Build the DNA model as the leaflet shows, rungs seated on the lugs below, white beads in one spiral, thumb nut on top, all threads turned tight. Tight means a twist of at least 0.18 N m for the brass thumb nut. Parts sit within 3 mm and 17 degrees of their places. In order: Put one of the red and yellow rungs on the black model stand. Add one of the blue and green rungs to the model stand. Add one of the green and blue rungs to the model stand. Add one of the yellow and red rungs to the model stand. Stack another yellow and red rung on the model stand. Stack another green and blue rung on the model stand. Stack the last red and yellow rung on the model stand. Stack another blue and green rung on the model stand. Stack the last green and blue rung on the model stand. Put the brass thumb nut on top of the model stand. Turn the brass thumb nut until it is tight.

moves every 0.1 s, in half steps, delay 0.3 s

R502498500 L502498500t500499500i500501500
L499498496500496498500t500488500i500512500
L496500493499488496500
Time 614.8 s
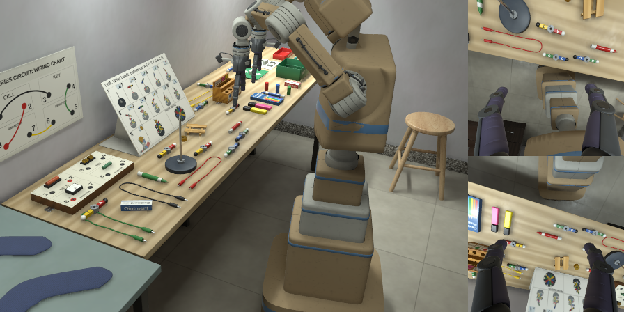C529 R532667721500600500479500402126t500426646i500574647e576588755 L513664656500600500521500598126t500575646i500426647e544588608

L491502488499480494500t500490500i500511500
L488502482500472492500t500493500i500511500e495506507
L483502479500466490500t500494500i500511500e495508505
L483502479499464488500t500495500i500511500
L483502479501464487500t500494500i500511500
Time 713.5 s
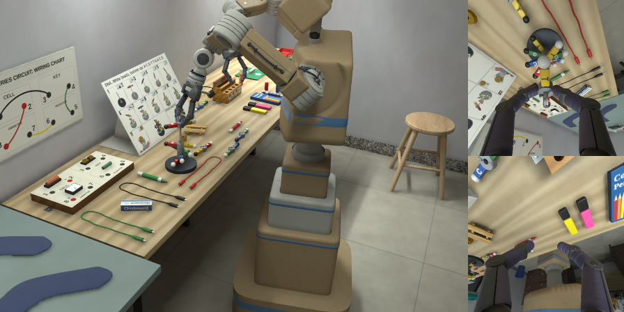C529 R513691766518593467588500548038t500472646i500527646e554612800 L463686639466592482547500412018t500517645i500483646e505595607

L502528498
L502516498
hold
L502500498
hold
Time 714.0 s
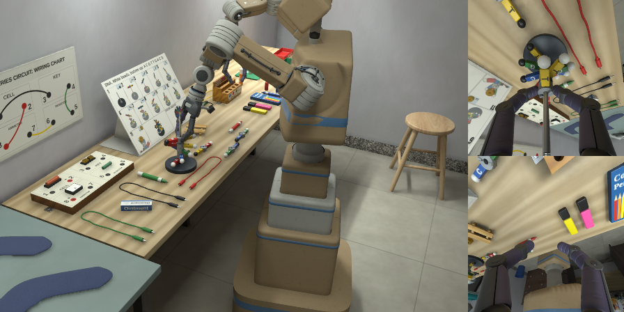C529 R513691766518593467588500548038t500472646i500527646e554612800 L463699638467593482547500412018t500517645i500483646e500603609

hold
Lt500483493i500525489
Lt500494498i500509497
Lt500501500i500499500
Lt500503500i500497500
Lt500505500i500496500
Lt500508500i500492500
Lt500506501
Li500496501
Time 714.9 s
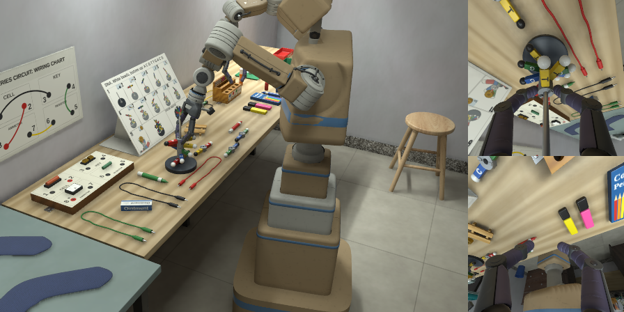C529 R513691766518593467588500548038t500472646i500527646e554612800 L462700638466593483547501412025t500521645i500479646e500603609

L506494499
L515478505500506500500
L529460512500512500500
L546442522500520500500
L554438529500528500500
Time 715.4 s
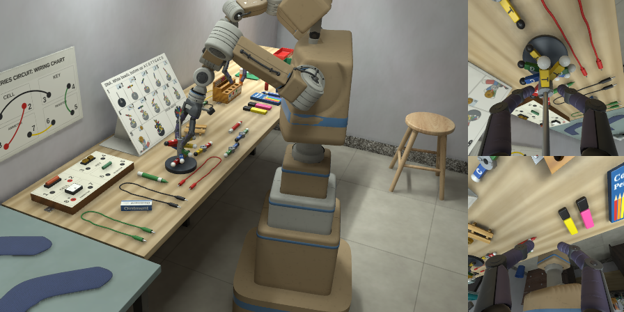C529 R513691766518593467588500548038t500472646i500527646e554612800 L463700639466593483547501412038t500527646i500473647e500603609

L550456530500536500500
L541480526500540500500e518480496
L532498524500540498500
L530502524500540498500
L530502524500538500500
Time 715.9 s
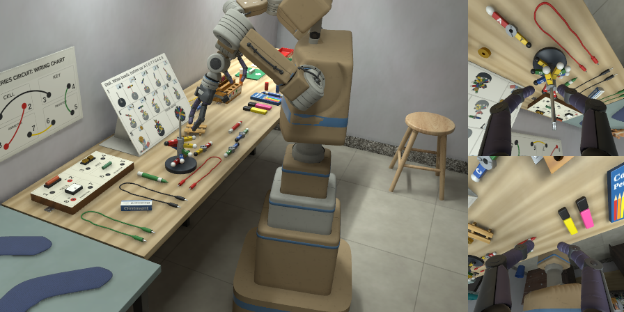C529 R513690766518593467588500548038t500472646i500527646e554612800 L474688646463592491525501403038t500527646i500473647e506594607

L530502524500540500500
L532504524500540500500
L532504524502540500500
L532504524502540500500
L530502524500540500500
